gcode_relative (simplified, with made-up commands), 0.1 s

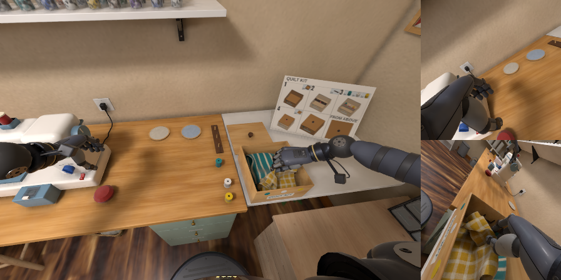R 425 -335 102, 16 12 -98, 25 96 16, 0, tips 21 58 119, 20 73 125, 4 45 123, -12 53 120, -27 58 109. L 488 324 226, 13 -14 -98, -99 1 -14, 54, tips 15 -12 125, 21 -81 125, 4 -81 125, -13 -82 122, -28 -84 109. Base. Head -8 48. Camera 128 -11 657, 66 -9 -74, -14 -99 0

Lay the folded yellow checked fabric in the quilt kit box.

T1 G91 G1 X10.6 Y-0.4 Z-8.0 A-0.7 B-1.8 C-0.2 S0.3
